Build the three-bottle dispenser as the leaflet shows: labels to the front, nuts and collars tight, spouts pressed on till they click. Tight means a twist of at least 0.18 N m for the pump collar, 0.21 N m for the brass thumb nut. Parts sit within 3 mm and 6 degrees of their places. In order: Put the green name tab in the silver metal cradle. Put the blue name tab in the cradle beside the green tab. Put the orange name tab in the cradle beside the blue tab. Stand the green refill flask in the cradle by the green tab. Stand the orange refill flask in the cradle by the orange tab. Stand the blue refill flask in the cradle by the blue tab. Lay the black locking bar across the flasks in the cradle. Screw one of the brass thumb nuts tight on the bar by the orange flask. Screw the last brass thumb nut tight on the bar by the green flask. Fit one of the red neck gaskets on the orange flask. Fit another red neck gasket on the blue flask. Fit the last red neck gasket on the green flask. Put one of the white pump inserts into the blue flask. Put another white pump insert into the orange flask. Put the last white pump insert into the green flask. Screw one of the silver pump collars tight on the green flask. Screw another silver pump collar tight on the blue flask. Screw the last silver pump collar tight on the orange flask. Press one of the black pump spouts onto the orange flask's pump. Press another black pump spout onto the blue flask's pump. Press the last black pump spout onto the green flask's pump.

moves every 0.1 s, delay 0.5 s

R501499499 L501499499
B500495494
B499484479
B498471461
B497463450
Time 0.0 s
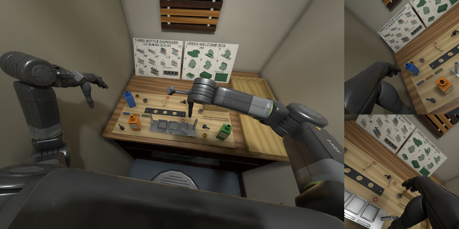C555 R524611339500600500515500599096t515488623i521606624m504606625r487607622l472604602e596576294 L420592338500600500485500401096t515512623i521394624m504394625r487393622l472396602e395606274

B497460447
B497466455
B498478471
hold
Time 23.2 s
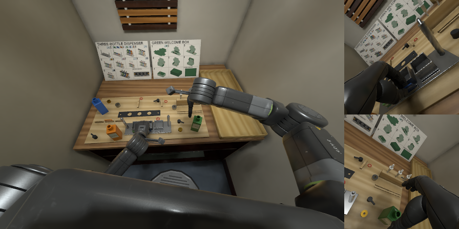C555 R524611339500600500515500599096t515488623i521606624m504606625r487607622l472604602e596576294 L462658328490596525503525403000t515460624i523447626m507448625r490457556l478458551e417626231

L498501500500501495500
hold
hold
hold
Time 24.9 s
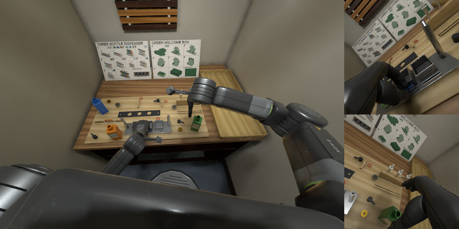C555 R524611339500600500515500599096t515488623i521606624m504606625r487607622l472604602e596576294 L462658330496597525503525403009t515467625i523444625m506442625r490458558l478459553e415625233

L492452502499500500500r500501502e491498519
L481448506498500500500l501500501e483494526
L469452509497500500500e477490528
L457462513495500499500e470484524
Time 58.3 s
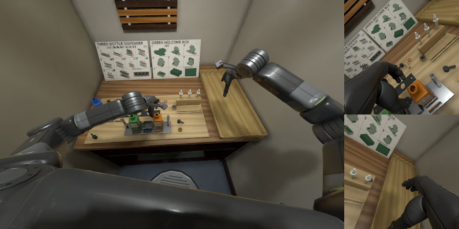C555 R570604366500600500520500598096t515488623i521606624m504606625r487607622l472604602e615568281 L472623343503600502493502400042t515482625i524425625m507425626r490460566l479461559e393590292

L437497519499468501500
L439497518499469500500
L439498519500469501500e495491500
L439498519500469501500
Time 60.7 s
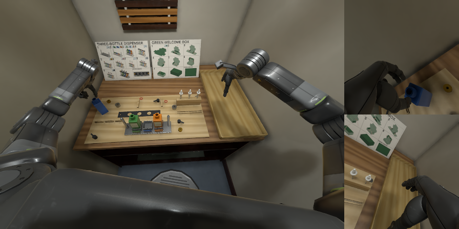C555 R570604365500600500520500598096t515488623i521606624m504606625r487607622l472604602e615568280 L376629373500600500600500503042t515482625i524425625m507424626r490460566l479461560e391583294

L501497499500541499500
L501496499501541499500
L501496499501540499500
L501496499501540500500
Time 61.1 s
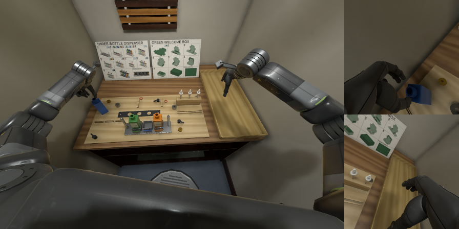C555 R570604365500600500520500598096t515488623i521606624m504606625r487607622l472604602e616567280 L376628373500600500594500465042t515482625i524425625m506424626r490460566l479461560e381579284

L501496500501541500500
L501497500501540500500
L500496500500538499500
L500497499500537499500
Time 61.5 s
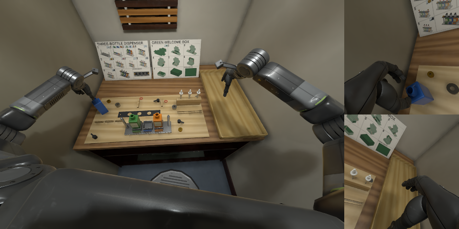C555 R570604366500600500520500598096t515488623i521606624m504606625r487607622l472604602e616568281 L376627373500600500559500419042t515482625i524425625m506424626r490460566l479461560e374572274

L501498499501536500500
L501501499501532500500
L501505499500524500500
L501506499500515500500
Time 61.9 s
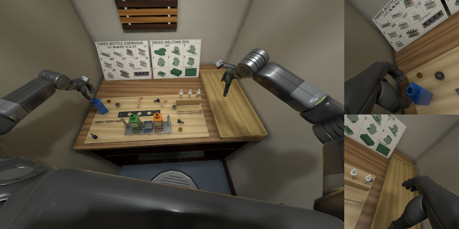C555 R570604366500600500520500598096t515488623i521606624m504606625r487607622l472604602e616568281 L376627373499600500506500400042t515482625i524425625m506424626r490460566l479461560e372568272

L501504499
hold
hold
hold
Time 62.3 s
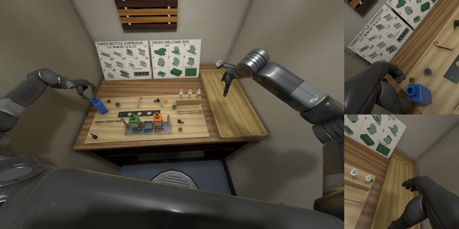C555 R570604366500600500520500598096t515488623i521606624m504606625r487607622l472604602e616568281 L376627373500600500460500408042t515482625i524425625m506424626r490460566l479461560e375573276

hold
L500505499
L500511499
L501515499
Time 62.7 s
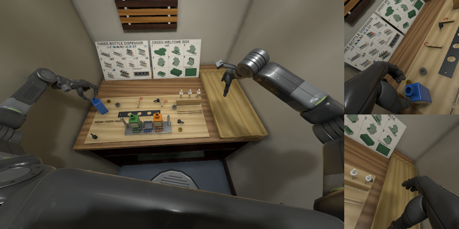C555 R570604366500600500520500598096t515488623i521606624m504606625r487607622l472604602e616568281 L376629373500600500452500412042t515482625i524425625m506424626r490460566l479461560e376574278

L501514499
L501512499
L500508499t500497500i500503500m500503500
L500503499t500494500i500505500m500506500
L501501499i500505500
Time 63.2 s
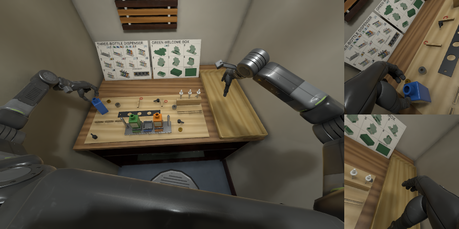C555 R570604366500600500520500598096t515488623i521606624m504606625r487607622l472604602e616568280 L376633373500600500452500412042t515482625i524425625m506424626r490460566l479461560e377576278

Lt500495500i500505500m500506500
Lt500495500i500505500m500506500
Lt500495500i500505500m500506500
Lt500495500i500505500m500506500
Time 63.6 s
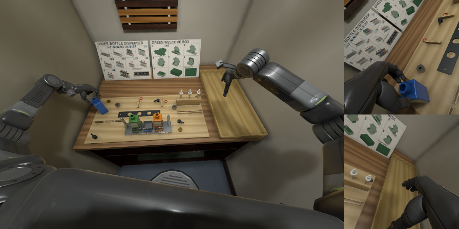C555 R570604366500600500520500598096t515488623i521606624m504606625r487607622l472604602e616568280 L376637373500600500452500412037t515479625i524427625m506427626r490460566l479461560e378578279

Lt500495500i500505500m500506500
Lt500499499i500501499m500501499
Lt501491497i499504498m500504497r500500499l500500499
Lt501482494i498507497m499507496r500500497l500500497
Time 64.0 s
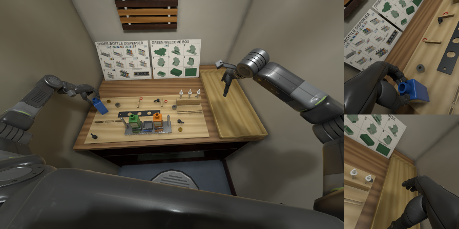C555 R570604366500600500520500598096t515488623i521606624m504606625r487607622l472604602e616568280 L376638373500600500452500412023t515473625i524434625m506435626r490460566l479461560e378578279

Lt502478493i498510498m499510496l501500497
Li499510497r500500497
Lr500500497l501499498
L502497499l500500498
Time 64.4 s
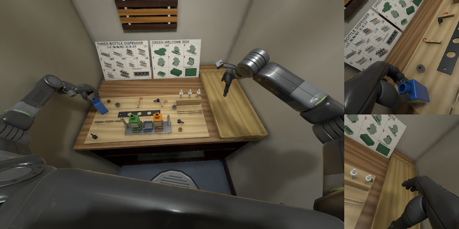C555 R570604366500600500520500598096t515488623i521606624m504606625r487607622l472604602e616568280 L376638373500600500452500412020t515472624i524436625m507437625r490460566l479461559e378578279

Lr500500497l500500498
Lr500500497l500500498
hold
Lr499499498l500499498
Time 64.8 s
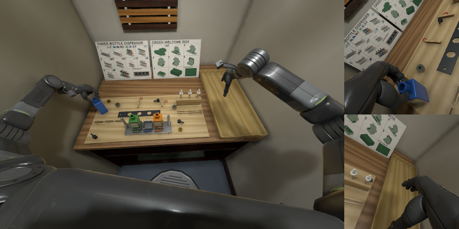C555 R570604366500600500520500598096t515488623i521606624m504606625r487607622l472604602e616568280 L376638373500600500452500412018t515470624i524437625m506438625r491460562l479460556e378578279

hold
L502494499e498494500
L505485499500499500500t501480493r500499499l500499499
L515477500500496500500
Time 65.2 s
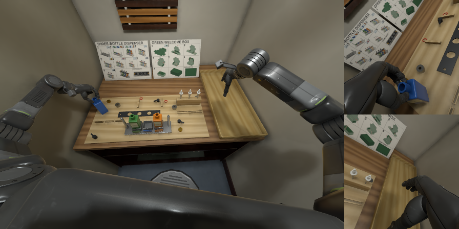C555 R570604366500600500520500598096t515488623i521606624m504606625r487607622l472604602e616568280 L376637373500600500452500412017t515470624i524437625m506438625r491460559l479460553e378578279

L531474502500492500500
L548477505500487500500i498510497r500499499
L560484506501484500500
L566489507501482500500
L567491507500481499500
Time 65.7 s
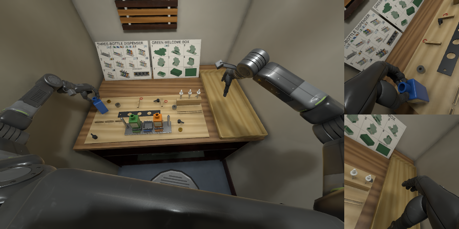C555 R570604366500600500520500598096t515488623i521606624m504606625r487607622l472604602e616568280 L377634373500600500453500412017t515470624i524437625m506438625r490459557l478459552e376574277

L566492505500480499500
L567493500500479500500
L566493495501479500500
L566494492501478500500
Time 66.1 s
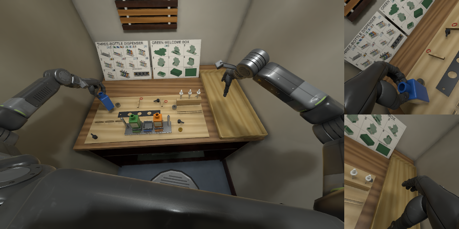C555 R570604366500600500520500598096t515488623i521606624m504606625r487607622l472604602e616568281 L397627376499600500470500405017t515469624i524436625m506438625r490458556l478458551e375573277

L564495488500478500500
L562496485500479500500
L554496477500482500500
L542497465499486500500e525514512
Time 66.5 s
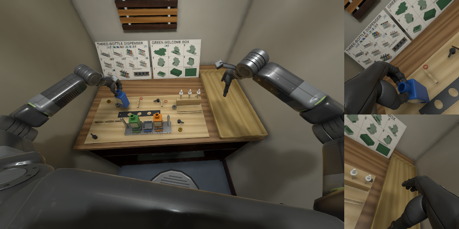C555 R570604366500600500520500598096t515488623i521606624m504606625r487607622l472604602e615568280 L424624377500600500498500400017t515469624i524436625m506438625r490458556l478458551e384581286

L526498456499492500500e510509501
L513499453500496500500e498507493
L506500452
L503502453
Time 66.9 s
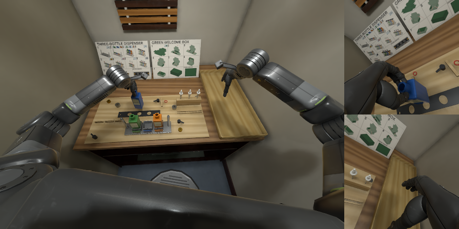C555 R570604365500600500520500598096t515488623i521606624m504606625r487607622l472604602e615568280 L450623372500600501528501404017t515469624i524436625m506438625r490458556l478458551e399590297

L502506460
L502511471
L501511483
L500506492
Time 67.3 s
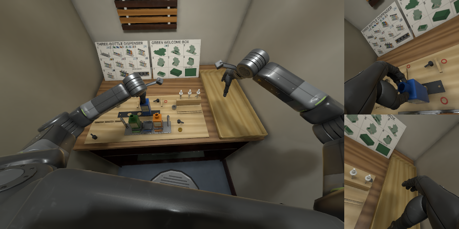C555 R570604365500600500520500598096t515488623i521606624m504606625r487607622l472604602e615568280 L460622355500600502538502408017t515469624i524436625m506438625r490458556l478458551e400594295

hold
L499499499499500500500
hold
hold
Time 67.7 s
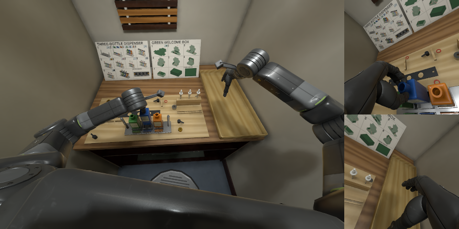C555 R570604366500600500520500598096t515488623i521606624m504606625r487607622l472604602e615568281 L461625341500600501538501408017t515469624i524436625m506438625r490458556l478458551e399597291

hold
hold
L500500499
L499500500
